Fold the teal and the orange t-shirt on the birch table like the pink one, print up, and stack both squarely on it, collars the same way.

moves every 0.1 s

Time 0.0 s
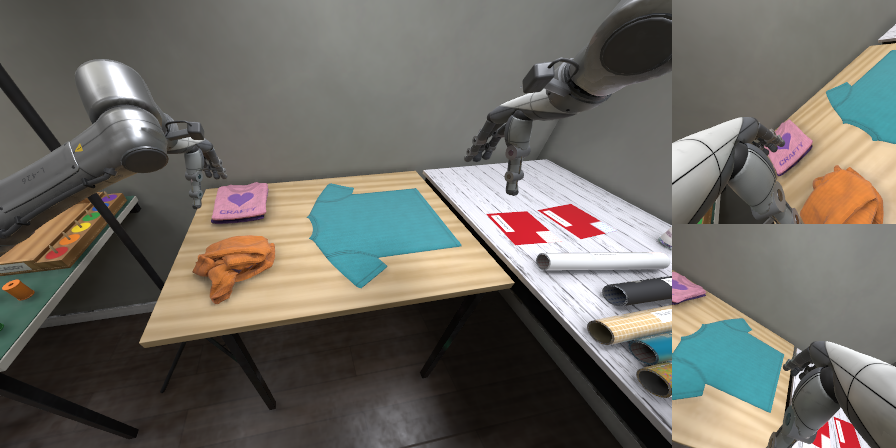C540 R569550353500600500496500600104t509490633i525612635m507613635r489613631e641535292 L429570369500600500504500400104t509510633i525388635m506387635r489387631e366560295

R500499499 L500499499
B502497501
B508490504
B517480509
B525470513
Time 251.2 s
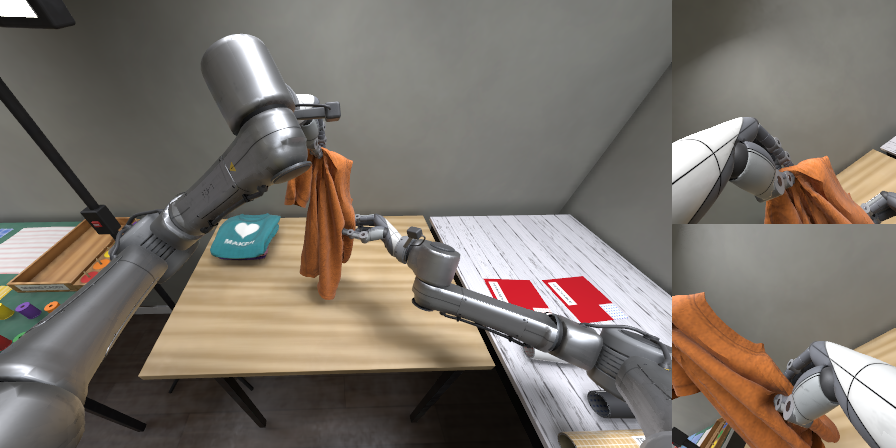C540 R506603370403521510510500599000t518547631i525563635m506562634r489560631e623605290 L490548370516592536494538408000t518455633i524440636m506442635r489447632e420575327

Rt501513495i498489496r500498500 Lt502482492
Rt501513495i498488496m500495498 Lt502482492
Rt501514494 Lt502482492
Rt501514494r500499500 Lt502482492
Rt501514494 Lt502482492
Rt501514494 Lt502482492
Rt501515494m500495498 Lt502482492
Rt501515494 Lt502482492
Rt501515494 Lt502482492
Rt501515494i499487495r500499500 Lt502482492
Rt501515494 Lt502482492
Rt501515494 Lt502482492
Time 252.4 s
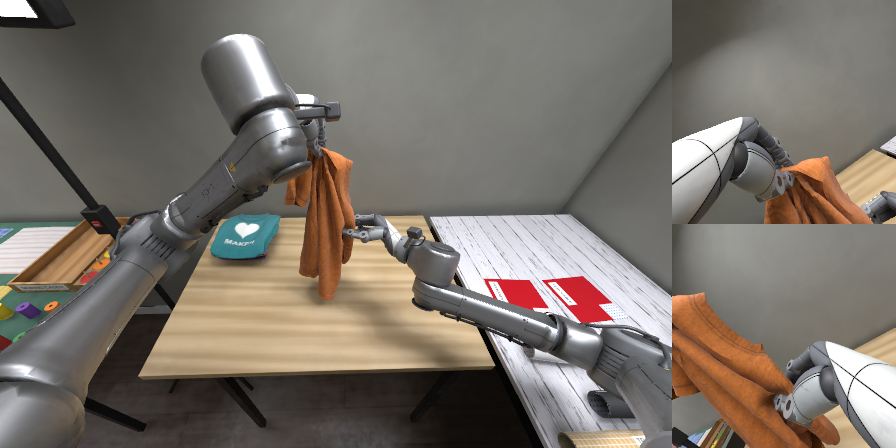C540 R506603370403521510510500599000t518547632i526562635m506561635r489557631e623605290 L490548370516592536494538408000t518455633i524440636m506442635r489447632e420575327

Rt501515494m499494498 Lt502482492
Rt501515494 Lt502482492
Rt501515494 Lt502482492
Rt501515493 Lt502482492
Rt501516493r500499500 Lt502482492
Rt501516493 Lt502482492
Rt501515493 Lt502482492
Rt501515493 Lt502482492
R505497499501500498500t501515493 Lt502482492
R512494499502499496500t501516493 Lt502482492
R516492499502499495500t501516493 Lt502482492
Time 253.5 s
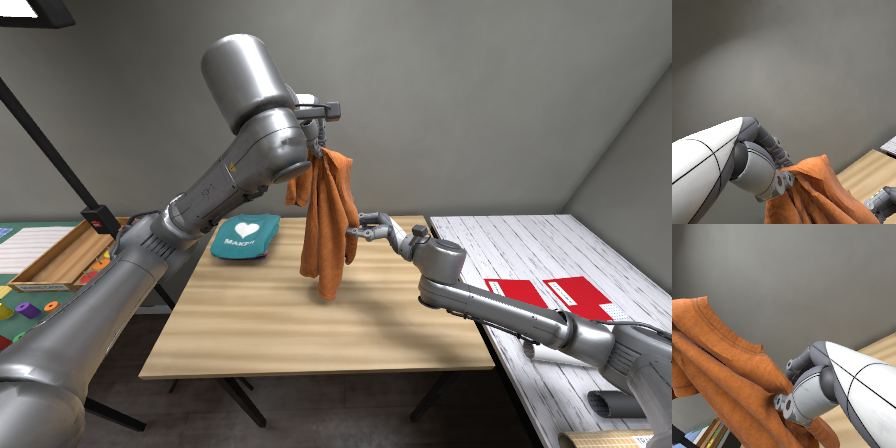C540 R510602370404524510509498600000t518547632i526562635m506561635r489556631e625602290 L490548370516592536494538408000t518455633i524440636m506442635r489447632e420575327

R518490499502499494500t501516493 Lt502482492
R519489500502499492500t501516493 Lt502482492
R520487500502499491500t501516493 Lt502482492
R520486500503499491500t501516493 Lt502482492
R520484500503499491500t501516493e516456503 Lt502482492
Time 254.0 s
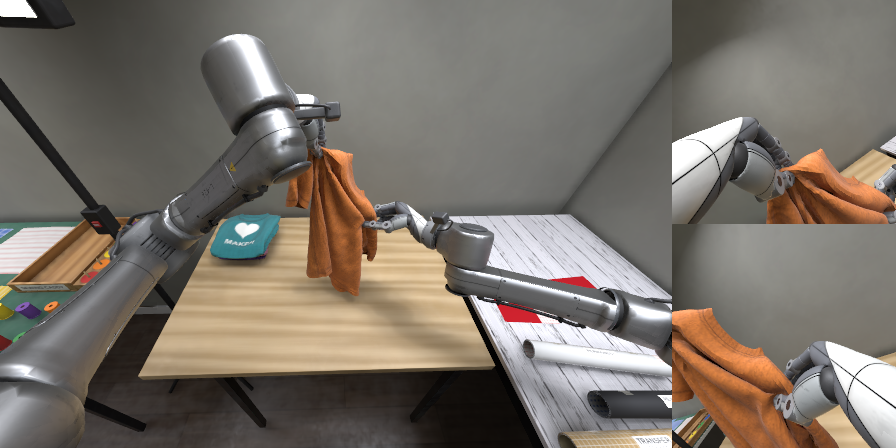C540 R521596370408538510507492599000t518547632i526562635m506561635r489556631e636584290 L490548370516592536494538408000t518455633i524440636m506442635r489447632e420575327

R519483500503499490500t501516493e515453503 Lt502482492
R518483500503500489500t501516493 Lt502482492
R515484500503500490500t501516493 Lt502482492
R513484499503499491500t501515493 Lt502482492
R511485499502499492500t501515493 Lt502482492
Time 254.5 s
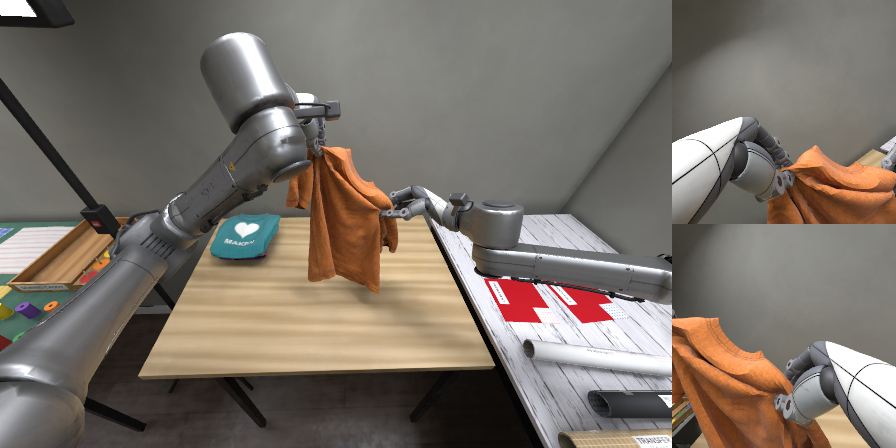C540 R530588371416553512504485599000t518547632i526562635m506561635r489556631e642562289 L490548370516592536494538408000t518455633i524440636m506442635r489447632e420575327

R508487499502500493500t501515494 Lt502482492
R506488500502500494500t501515494 Lt502482492
R505489499502500494500t501515494 Lt502482492
R503493499t501515493 Lt502482492
Rt501515493 Lt502482492
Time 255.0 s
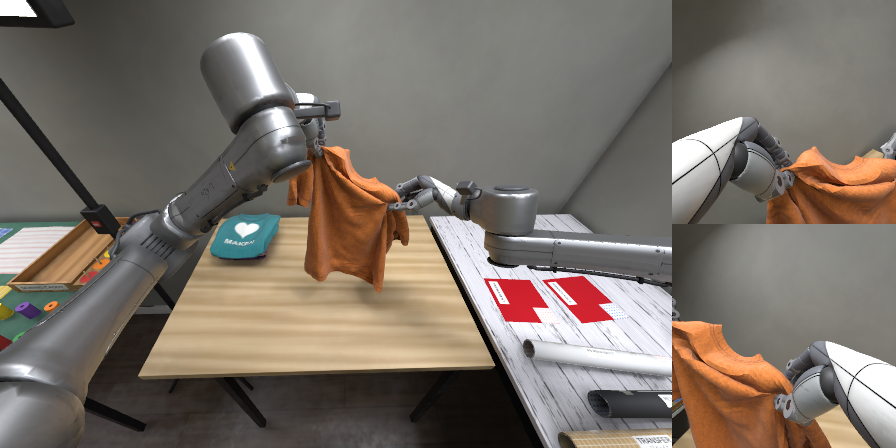C540 R534584371421560513503482598000t518547632i526562635m506560635r489556631e644550288 L490548370516592536494538408000t518455633i524440636m506442635r489447632e420575327

Rt501515493 Lt502482492
Rt501515494 Lt502482492
Rt501515494 Lt502482492
Rt501516494 Lt502482492
Rt501515493 Lt502482492
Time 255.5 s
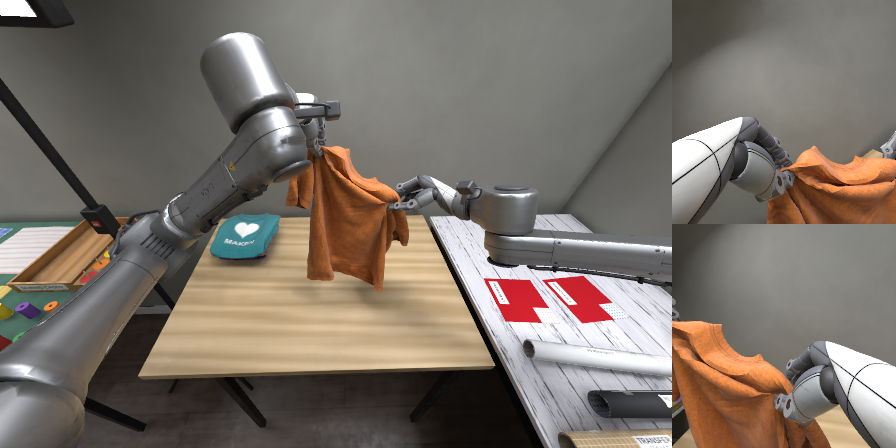C540 R534584371421560513503482598000t518547632i526562635m506560635r489556631e643550288 L490548370516592536494538407000t518455633i524440636m506442635r489447632e420575327

Rt501515493i497487495m500494497 Lt502482492
Rt501516493 Lt502482492
Rt501516493 Lt502482492
Rt501516494m500495498 Lt502482492
Rt501516493 Lt502482492
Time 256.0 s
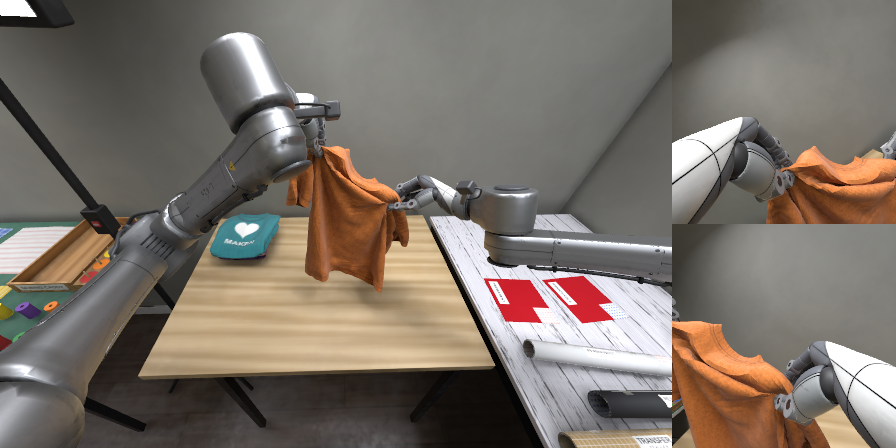C540 R534584371421560513503482598000t518547632i525562635m506560635r489556631e643550288 L490548370516592536494538407000t518455633i524440636m506442635r489447632e420575327

Rt501516493 Lt502482492
Rt501516493 Lt502482492
Rt501516493 Lt502482492
Rt501516493 Lt502482492
Rt501516493 Lt502482492
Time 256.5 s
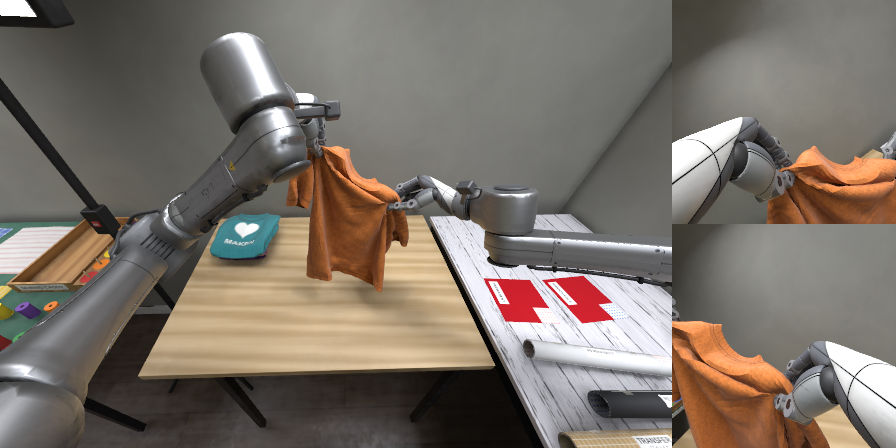C540 R534584371421560513503482598000t518547632i525562635m506560635r489556631e643550288 L490548370516592536494538408000t518455633i524440636m506442635r489447632e420575327

Rt501516493 Lt502482492
Rt501516493 Lt502482492
Rt501516493 Lt502482492
Rt501516493 Lt502482492
Rt501516493 Lt502482492
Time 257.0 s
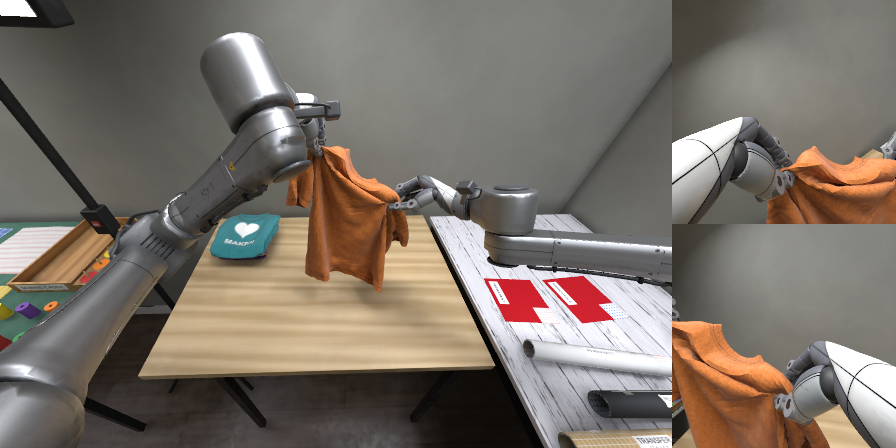C540 R534584371421560513503482598000t518547632i525562635m506560635r489556631e643550288 L490548370516592536494538407000t518455633i524440636m506442635r489447632e420575327

Rt501516493 Lt502482492
Rt501516493 Lt502482492
Rt501516493 Lt502482492
Rt501516493 Lt502482492
Rt501516493 Lt502482492
Rt501516493 Lt502482492
Rt501516493 Lt502482492
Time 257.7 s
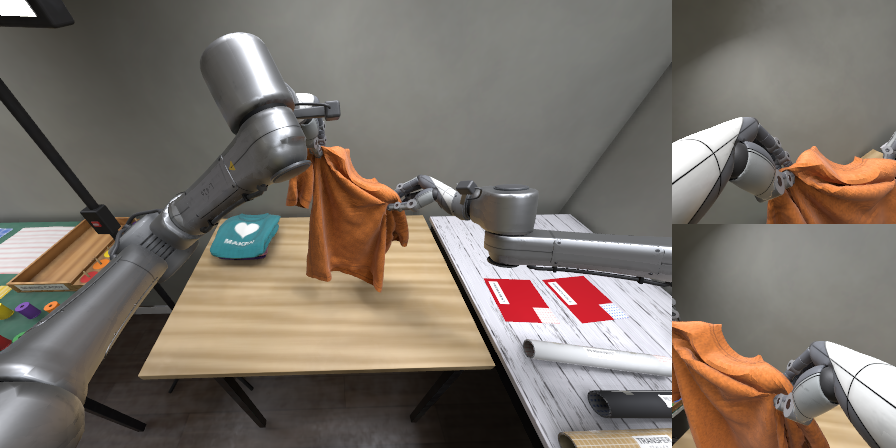C540 R534584371421560513503482598000t518547632i525562635m506560635r489556631e643550288 L490548370516592536494538407000t518455633i524440636m506442635r489447632e420575327

R500498499500500499500t501512495i498488496 Lt502482492
R503496499t500510496i499490497m500496498 Lt502482492
R506494498501500498500t500508497i499491497m500497499 Lt502482492
R508493498501500497500t500508497 Lt502482492
R509493499501501496500t500507498r500499500 Lt502482492
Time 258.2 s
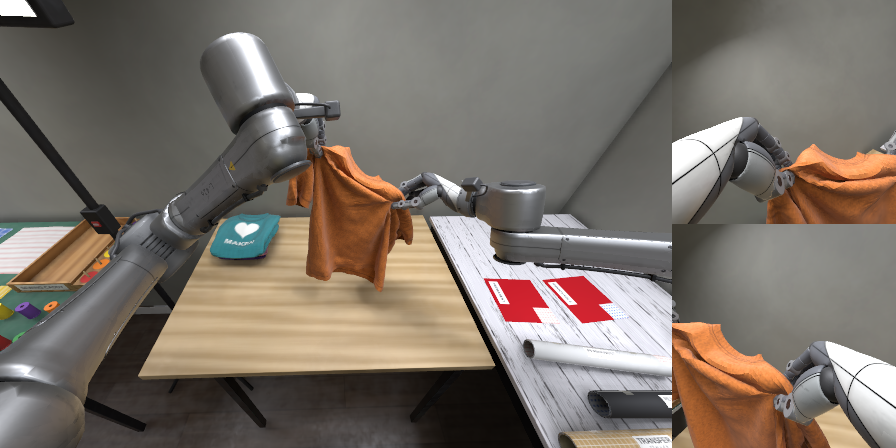C540 R536582371423562514503482598000t518546633i525562635m506560635r489556631e644546287 L490548370516592536494538408000t518455633i524440636m506442635r489447632e420575327

R510492499501501496500t500506498i499493498 Lt502482492
R511491499501500496500t500506498 Lt502482492
R512491499500500496500t500506498 Lt502482492
R511491499500500496500t500506498 Lt502482492
R510492499501500496500t500506498 Lt502482492
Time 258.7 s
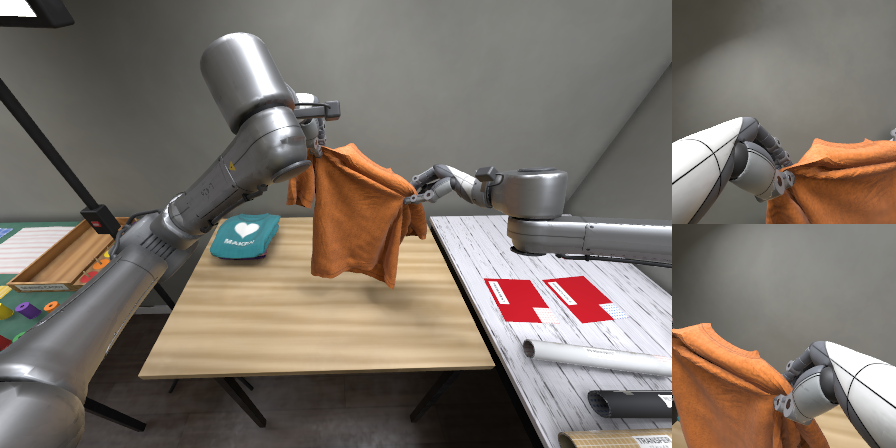C540 R543578372428568515502480598000t518545633i525561636m506559635r489555631e646538283 L490548370516592536494538408000t518455633i524440636m506442635r489447632e420575327

R508494499501500497500t500506498 Lt502482492
R507495499501500498500t500506498 Lt502482492
R505496499500500498500t500506498 Lt502482492
Rt500506498 Lt502482492
Rt500506498 Lt502482492
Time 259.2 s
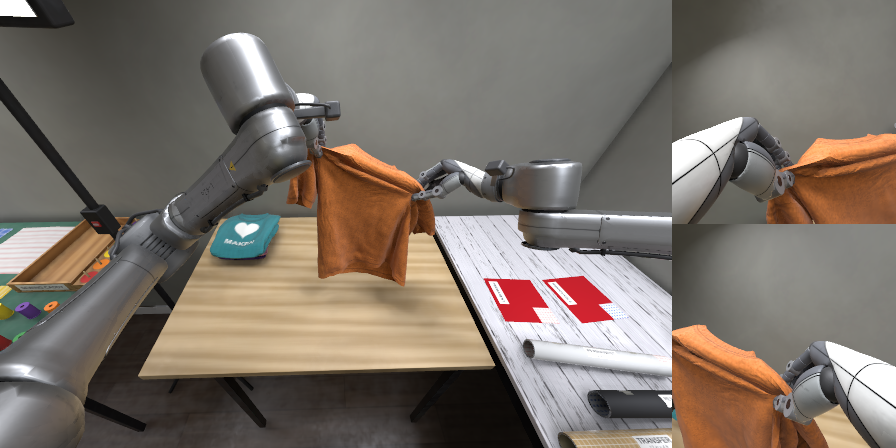C540 R547576372430570515501480598000t518545633i525561636m506559635r489555631e646534280 L490548370516592536494538408000t518455633i524440636m506442635r489447632e420575327

Rt500506498 Lt502482492
Rt500506498 Lt502482492
Rt500506498 Lt502482492
Rt500506498 Lt502482492
Rt500506498 Lt502482492
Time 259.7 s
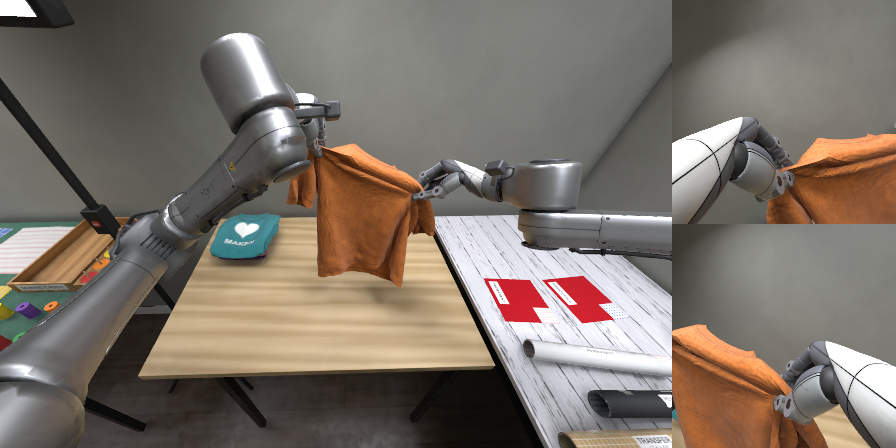C540 R547576372431570515501480598000t518545633i525561636m506559635r489555631e646534280 L490548370516592536494538407000t518455633i524440636m506442635r489447632e420575327

Rt500506498 Lt502482492
Rt500506498 Lt502482492
Rt500506498 Lt502482492
Rt500506498 Lt502482492
Rt500506498 Lt502482492
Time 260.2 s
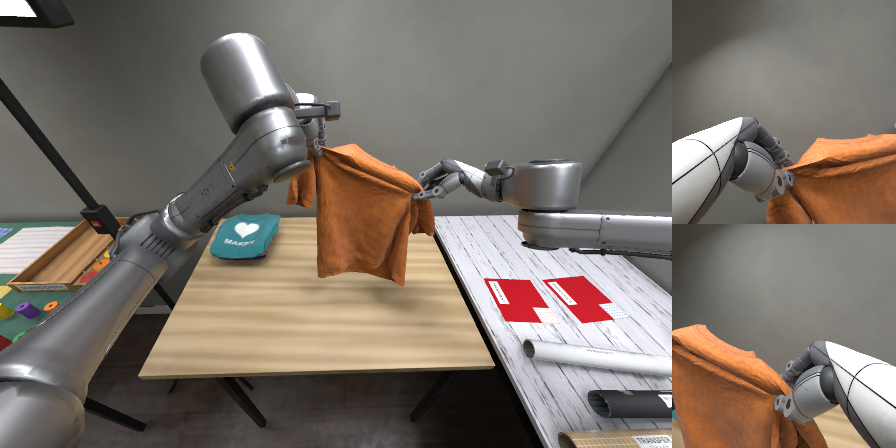C540 R547576372431570515501480598000t518545633i525561636m506559635r489555631e646534280 L490548370516592536494538408000t518455633i524440636m506442635r489447632e420575327

Rt500506498 Lt502482492
Rt500506498 Lt502482492
R496502498500500502500t501512495i498490496m500496498 Lt502482492
R491509498500500505500t502518493i497487495m500494498 Lt502482492
R486515499499499507500t502518492 Lt502482492
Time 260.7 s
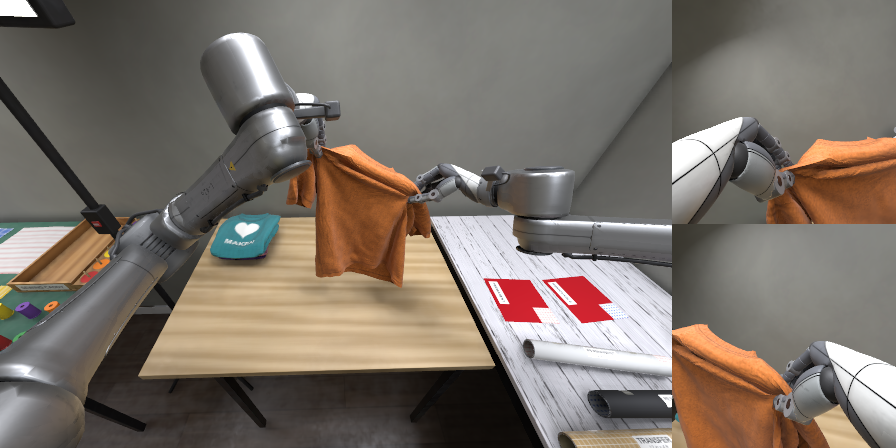C540 R544579372427567515502480598000t518546633i525561636m506559635r489555631e646538281 L490548370516592536494538408000t518455633i524440636m506442635r489447632e420575327

R483518499498499509500t502518492m500494497 Lt502482492
R480519499498499511500t502518492i498486495r500499500 Lt502482492
R478520499498499512500t502518492e494545512 Lt502482492
R477521498497499513500t502519492e492551509 Lt502482492
R475521498496499514500t502519492e489555508 Lt502482492
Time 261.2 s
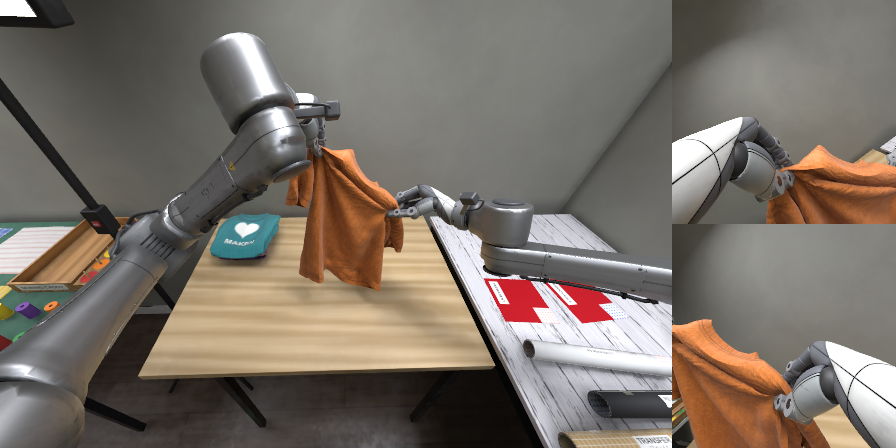C540 R533590371414550510503486599000t518546633i525560636m507559635r489554631e644560286 L490548370516592536494538408000t518455633i524440636m506442635r489447632e420576327

R476519498495500514500t502519492 Lt502482492
R476517498495501513500t502519492 Lt502482492
R478513499496501512500t502519492 Lt502482492
R480511498496501511500t502519492 Lt502482492
R483509498496500509500t502519492 Lt502482492
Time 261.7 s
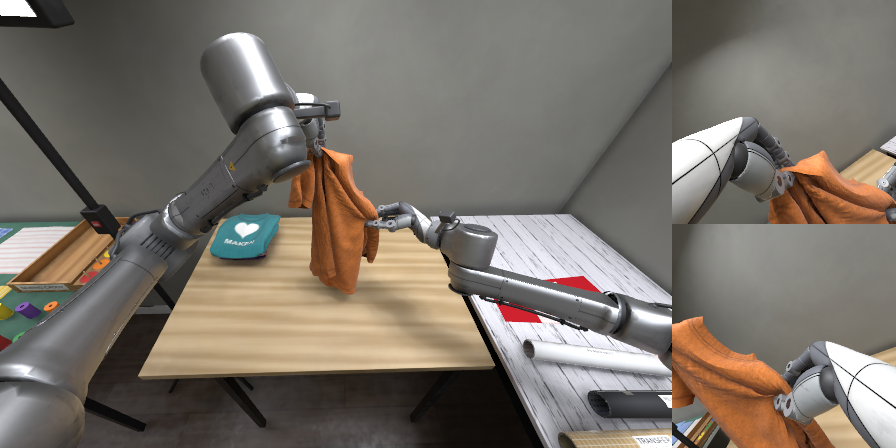C540 R522597371405532507506496600000t518546633i525560636m507559635r489554631e636586288 L490548370516592536494538407000t518455633i524440636m506442635r489447632e420575327

R485507498497500508500t502519492 Lt502482492
R490504499498501506500t501517493i497488495m499495498 Lt502482492
R496502499t500508497i498493497m499498499r500504500 Lt502482492
Rt499497500i499500499m500503500r500508500 Lt502482492
R501498498t498490501i500505500m500507500r500511500 Lt502482492
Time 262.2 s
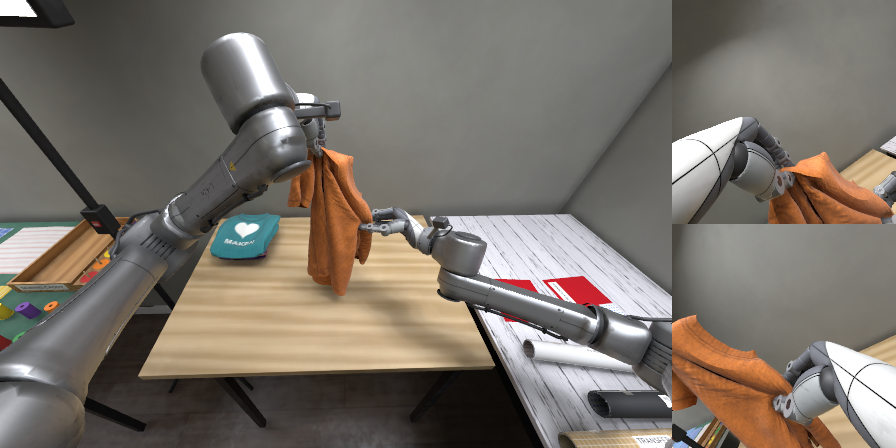C540 R518599371403524507507500600001t517544633i525561635m506560635r489560631e632594287 L490548370516592536494538408000t518455633i524440636m506442635r489447632e420575327

R501498499t499492501i500502500m501504500r500505500 Lt502482492
R501499499t499492501i500505500m500505501r500505500 Lt502482492
R501499499t499497500 Lt502482492
R501499499t499495500i500506500m500505500r500506500 Lt502482492
R501499499t500498500i500502500m500502500r500502500 Lt502482492
